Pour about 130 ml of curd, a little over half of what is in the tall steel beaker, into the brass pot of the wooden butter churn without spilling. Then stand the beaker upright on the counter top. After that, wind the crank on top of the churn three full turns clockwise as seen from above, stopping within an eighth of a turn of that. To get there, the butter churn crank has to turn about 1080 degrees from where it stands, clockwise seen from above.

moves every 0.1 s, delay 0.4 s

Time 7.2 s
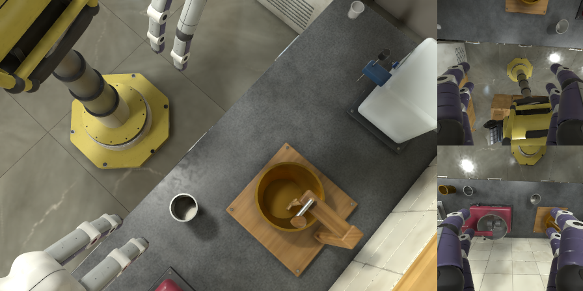C578 R442650223500600500564500577202t529383735i529616735m471616735r471384735e330602233 L494656352500600500436500423202t529617735i529383735m471383735r471617735e486596467

hold
Le506504499
Le515512498
Le521517497
Le523520495
Le522520494
Le522521492
Le521521491
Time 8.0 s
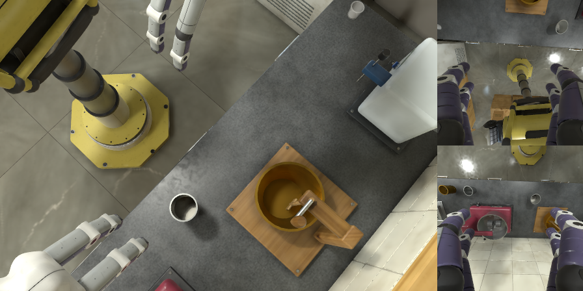C578 R442650223500600500564500577202t529383735i529616735m471616735r471384735e330602233 L493656352500600500436500423202t529617735i529383735m471383735r471617735e489598467

Le520521490
Le520521489
Le518521488
Le518522487
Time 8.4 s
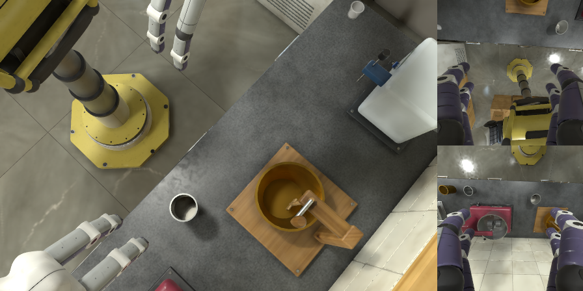C578 R442650223500600500564500577202t529383735i529616735m471616735r471384735e330602233 L494656352501600499436500423202t529617735i529383735m471383735r471617735e498606465

L500502499t500495500i500505500m500505500r500495500e516521488
L496505495499501499500t500488500i500512500m500512500r500488500e507509495
L491510491496501497500t500489500i500511500m500511500r500488500e500500503
L483518485493502493500t500491500i500511500m500511500r500489500e499498507
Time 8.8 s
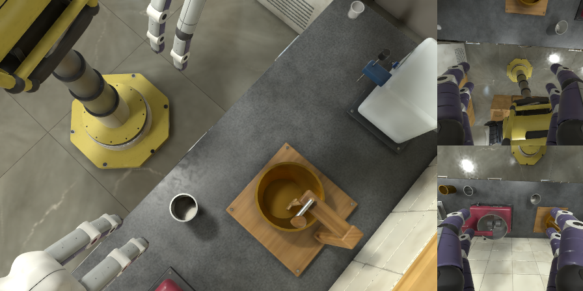C578 R442650223500600500564500577202t529383735i529616735m471616735r471384735e330602233 L494656352501600499436500423202t529617735i529383735m471383735r471617735e506614462

L478526478489502491500t500494500i500511500m500511500r500489500e501500508
L475535473487503490500t500495500i500511500m500511500r500489500e502502508
L473540471486503489500t500494500i500511500m500511500r500489500
L473542472486503490500t500493500i500511500m500511500r500489500
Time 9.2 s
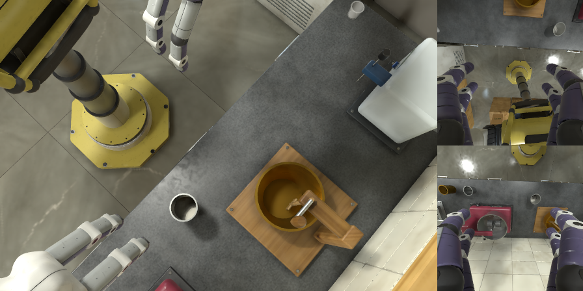C578 R442650223500600500564500577202t529383735i529616735m471616735r471384735e330602233 L492659349503600496436499423183t529605735i529396735m471396735r471604735e509619460

L473543472486504490500t500492500i500511500m500511500r500489500
L474545473486504491500t500492500i500511500m500511500r500489500
L475547473486504491500t500491500i500511500m500511500r500489500e501502490
L476547474487504491500t500491500i500504500m500504500r500496500e499501485
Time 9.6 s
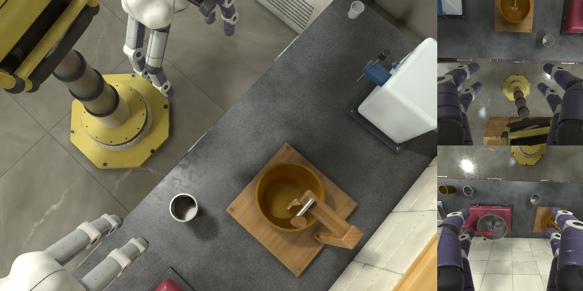C578 R442650223500600500564500577202t529383735i529616735m471616735r471384735e330602233 L482673337520596480433498426161t529596735i529410735m471410735r471590735e509618461

L476548474488504491500t500491500i500504500m500504500r500495500e498502477
L478549474488504491500t500491500i500503500m500503500r500497500e497504469
L479550473488504491500t500501500i500504500m500504500r500496500e495504461
L480551474489503491500t500493500i500517499m500517499r500484499e493506454
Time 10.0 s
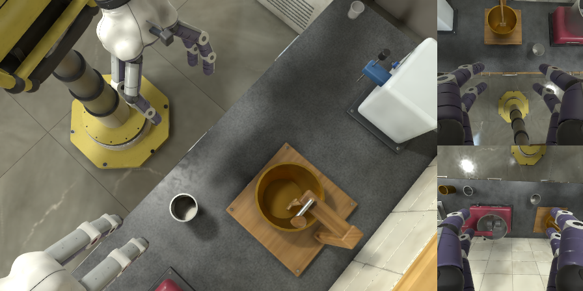C578 R442650223500600500564500577202t529383735i529616735m471616735r471384735e330602233 L473691325533587463430496429136t529585735i529423735m471423735r471576735e509619457

L480552475489503491500t500496500i500501500m500501500r500500499e491511446
L482552474489503490500t500489500i500509500m500509500r500491500e489516440
L484552474490503490500t500500499i500492500m500492500r500508500e486521435
L485553474490503489500e482526430
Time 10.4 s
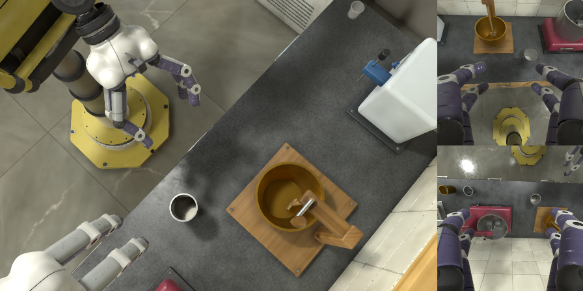C578 R442650223500600500564500577202t529383735i529616735m471616735r471384735e330602233 L465711313543574449427495431126t529578735i529427735m471427735r471572735e506618443

L486552473489503489500t500504500e479532429
L489554472489503489500r500503500e475539428
L493552473489502488500e471543431
L497548474490502488500e470544438
